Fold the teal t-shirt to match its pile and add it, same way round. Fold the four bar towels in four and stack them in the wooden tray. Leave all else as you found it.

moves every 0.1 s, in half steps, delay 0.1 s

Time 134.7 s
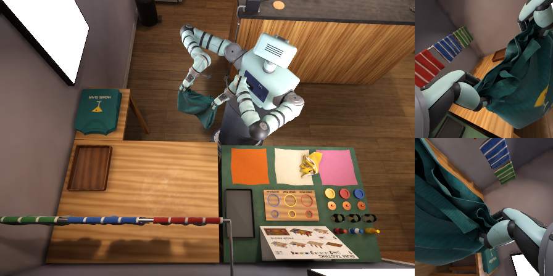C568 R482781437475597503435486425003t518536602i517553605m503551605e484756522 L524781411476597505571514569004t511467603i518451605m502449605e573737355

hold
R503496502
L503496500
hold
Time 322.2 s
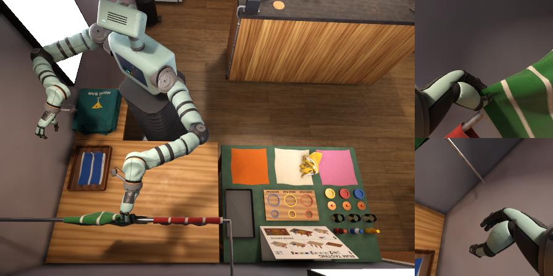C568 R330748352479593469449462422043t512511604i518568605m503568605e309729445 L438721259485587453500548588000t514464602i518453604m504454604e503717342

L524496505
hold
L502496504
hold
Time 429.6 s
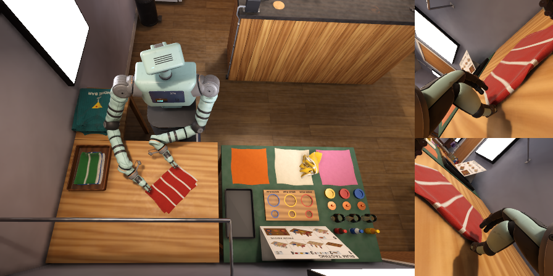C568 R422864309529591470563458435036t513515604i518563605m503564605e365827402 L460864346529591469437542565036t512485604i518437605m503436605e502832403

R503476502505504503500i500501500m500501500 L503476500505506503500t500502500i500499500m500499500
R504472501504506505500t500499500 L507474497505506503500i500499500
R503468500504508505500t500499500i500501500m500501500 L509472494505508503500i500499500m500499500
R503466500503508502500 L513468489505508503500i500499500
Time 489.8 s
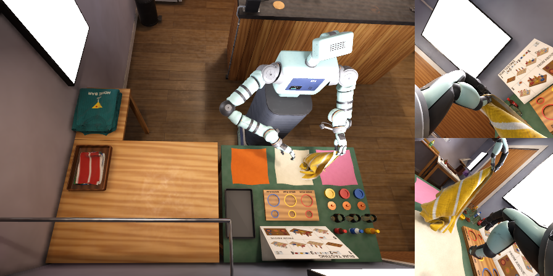C568 R640825352537588470568452444048t512509604i517570605m503570605e543783409 L692784343506581442491558581000t512464603i517454605m504456604e735817406

R496480502495502494500 L498448499504506501500
R498480503493502493500 L497448498506506499500
R498480503493502493500 L498448499506506499500
R498480503495502494500 L497448500504506501500e465470473
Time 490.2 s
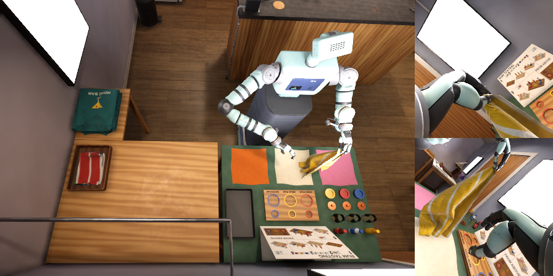C568 R639821352541584465565446446048t512509604i517570605m503570605e541784413 L691773343504584445496555584000t512464603i517454605m504456604e728812399

R498480503495502494500 L498448499504506501500e479462471
R498480503493500493500 L501448498504506501500e488456469
R500482503493500493500 L501450498504508501500e484458471
R500482503495502494500 L501448498504508501500e487456474
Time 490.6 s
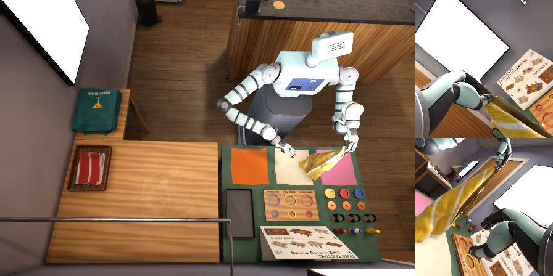C568 R638817352545580461561440448048t512509604i517570605m503570605e540787416 L691762342500586449500551586000t512464603i517454605m504456604e721804393

R500482503495502494500 L504448498503508500500e499454474
R502482501495502494500 L504448498501508498500e499454477
R502484501496502495500 L505448496502508501500e494458481
R502484501496502495500 L507448497502510501500e506454482
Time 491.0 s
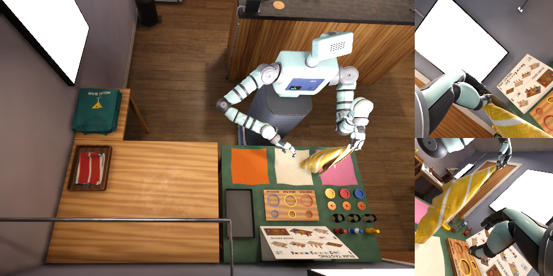C568 R638814352548577458558436449048t512509604i517570605m503570605e540790418 L691751341497587451506549587000t512464603i517454605m504456604e719794387

R502482501495502494500 L508450496501510498500e526450481
R502484501493502495500 L508450496500510500500e536446484
R501484498495502497500 L510448497502508501500e541444487
R501484498496502495500 L512450496502508501500e539446491
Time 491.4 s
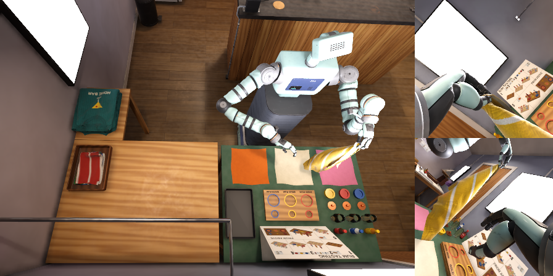C568 R638811352550573454554432451048t512509604i517570605m503570605e540792419 L692741339494588453512548587000t512464603i517454605m504456604e722783383

R502486501496502495500 L510460497500508500500e531458495
R502490501 L506472499500506500500e520472497
R502494501498500499500 L503482502
hold
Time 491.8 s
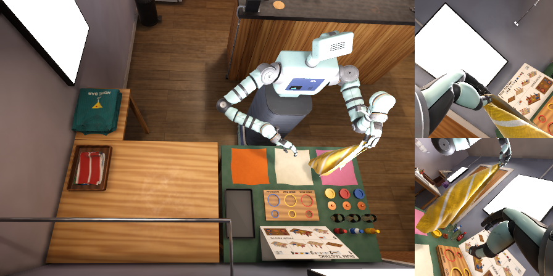C568 R638808351552571452552430452048t512509604i517570605m503570605e540794420 L693733338492588454517547587000t512464603i517454605m504456604e729773382

R500496503
hold
hold
hold
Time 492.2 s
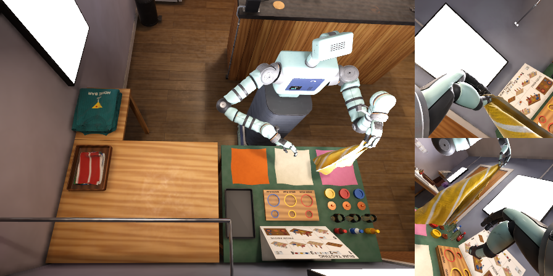C568 R638808351552571452552429452048t512509604i517570605m503570605e540794420 L693733338492588454516547587000t512464603i517454605m504456604e729772382

R503498502 L502498504
R504498501 L505498503
hold
hold
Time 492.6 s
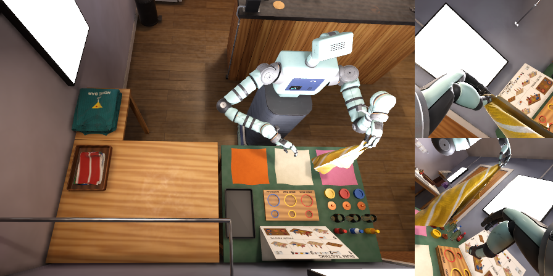C568 R638808351552571452552429452048t512509604i517570605m503570605e540794420 L693733338491588454516547587000t512464603i517454605m504456604e730773382

hold
hold
hold
hold
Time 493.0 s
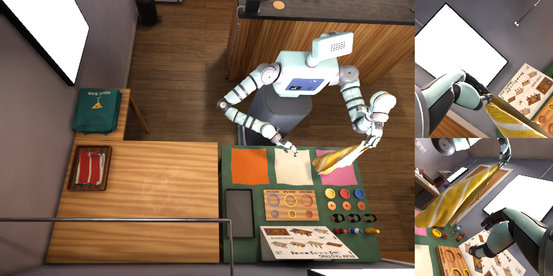C568 R638808351552571452552429452048t512509604i517570605m503570605e540794420 L694733338492588454516547587000t512464603i517454605m504456604e730773382

hold
hold
hold
hold
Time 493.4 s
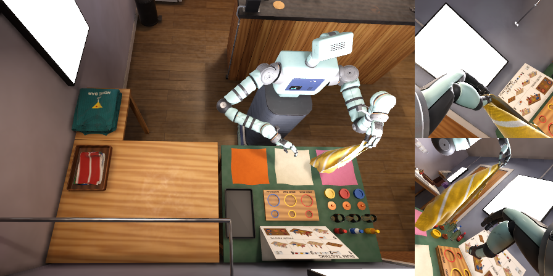C568 R638808351552571452552429452048t512509604i517570605m503570605e540794420 L694733338492588454516547587000t512464603i517454605m504456604e730773382

hold
hold
hold
hold
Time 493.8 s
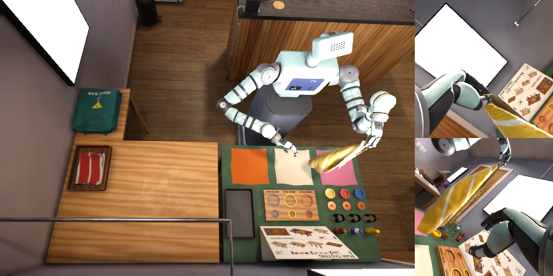C568 R638808351552571452552429452048t512509604i517570605m503570605e540794420 L694733338492588454516547587000t512464603i517454605m504456604e730773382

hold
hold
hold
hold
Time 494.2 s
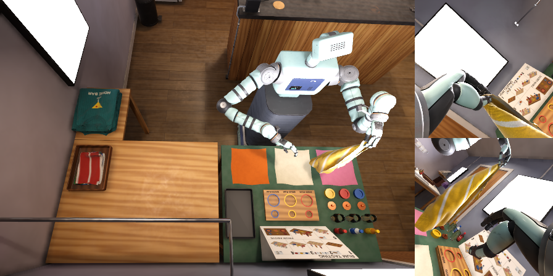C568 R638808351552571452552429452048t512509604i517570605m503570605e540794420 L694733338492588454516547587000t512464603i517454605m504456604e730773382

hold
hold
hold
hold
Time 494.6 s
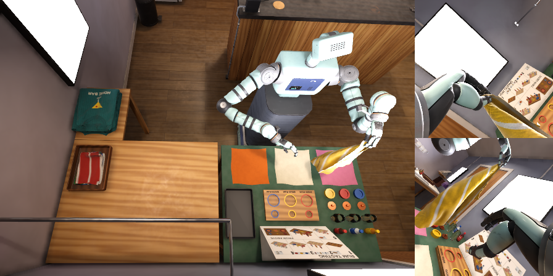C568 R638808351552571452552429452048t512509604i517570605m503570605e540794420 L694733338492588454516547587000t512464603i517454605m504456604e730773382

hold
hold
hold
hold
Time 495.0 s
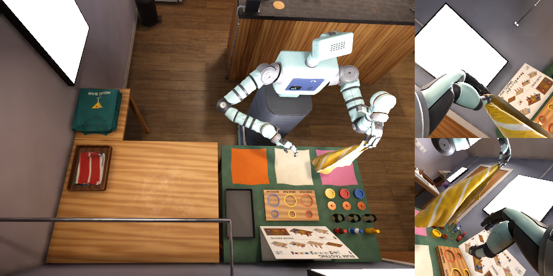C568 R638808351552571452552429452048t512509604i517570605m503570605e540794420 L694733338492588454516547587000t512464603i517454605m504456604e730773382

hold
hold
hold
hold
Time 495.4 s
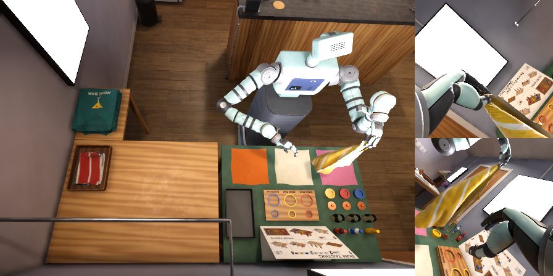C568 R638808351552571452552429452048t512509604i517570605m503570605e540794420 L694733338492588454516547587000t512464603i517454605m504456604e730773382

hold
hold
hold
hold
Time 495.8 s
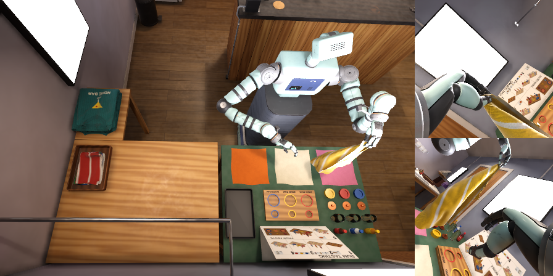C568 R638808351552571452552429452048t512509604i517570605m503570605e540794420 L694733338492588454516547587000t512464603i517454605m504456604e730773382

hold
hold
hold
hold
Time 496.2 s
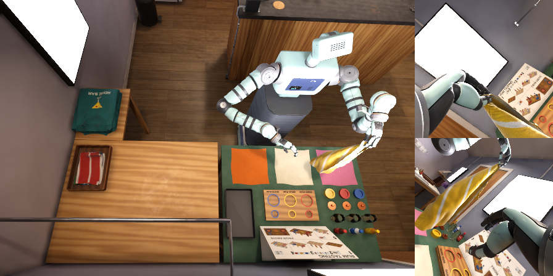C568 R638808351552571452552429452048t512509604i517570605m503570605e540794420 L694733338492588454516547587000t512464603i517454605m504456604e730773382

hold
hold
hold
hold
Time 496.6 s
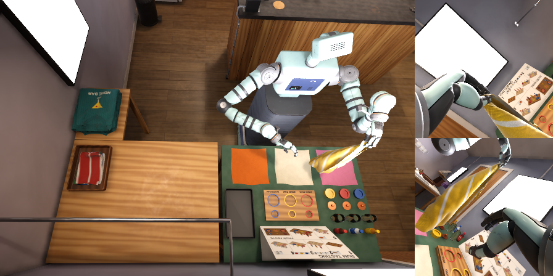C568 R638808351552571452552429452048t512509604i517570605m503570605e540794420 L694733338492588454516547587000t512464603i517454605m504456604e730773382

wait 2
B500499500
B499496500
B497491500
B496486500
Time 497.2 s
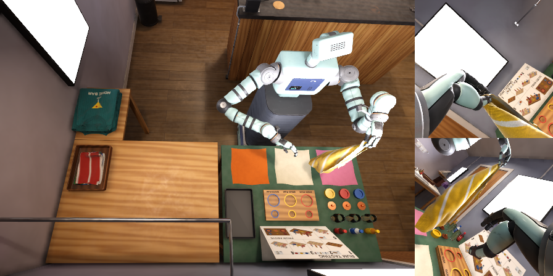C568 R638808351552571452552430452048t512509604i517570605m503570605e539794420 L693733338491588454516547587000t512464603i517454605m504456604e729773382

B495482500
B494477500
B492472500
B491467500
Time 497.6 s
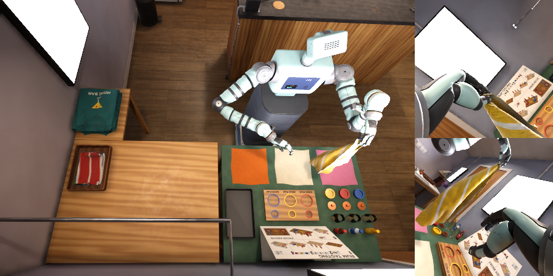C568 R630808353552571452552430452048t512509604i517570605m503570605e532794423 L686733340491588454516547587000t512464603i517454605m504456604e721773384

B490463500
B489459499
B488456499
B487452500
